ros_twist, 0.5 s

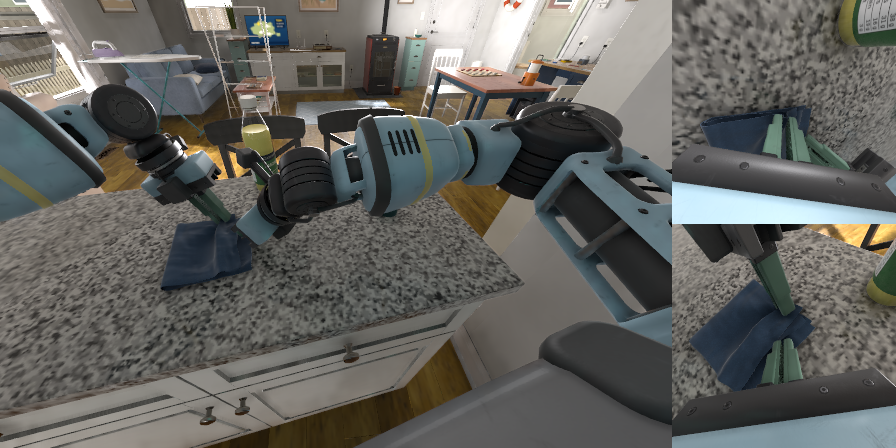R 562 42 942, 47 54 -69, 76 -65 1, 3. L 614 87 947, -8 -34 -94, -23 -91 35, 8. Camera 213 -26 1251, 69 -23 -69, -32 -95 0

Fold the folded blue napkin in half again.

right_twist: {linear: {x: 0.003, y: 0.006, z: -0.015}, angular: {x: 0.00, y: 0.00, z: 0.00}}
right_gripper: {position: 0.006}
left_twist: {linear: {x: 0.000, y: 0.000, z: 0.000}, angular: {x: 0.00, y: 0.00, z: 0.00}}
left_gripper: {position: 0.008}
